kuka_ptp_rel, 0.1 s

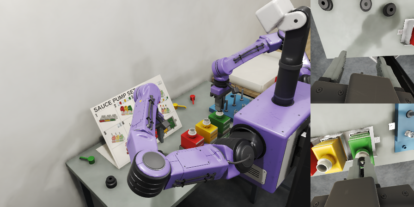R joints 126 49 61 128 -45 -91 99, 384 -148 158, 0 0 -100, -2 -100 0, 12. L joints 153 72 42 127 -33 -111 68, 387 290 219, 0 0 -100, -26 -97 0, 68. Torso joints 716. Base. Camera -245 817 925, 63 -56 -54, -69 -72 -7

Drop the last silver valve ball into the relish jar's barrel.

R: PTP_REL {A1 -0.04, A2 0.05, A3 -0.10, A4 0.02, A5 -0.13, A6 0.09, A7 -0.08}
R: GRIP(27.3)
L: PTP_REL {A1 -0.03, A2 -0.08, A3 0.02, A4 -0.02, A5 0.01, A6 0.05, A7 0.00}
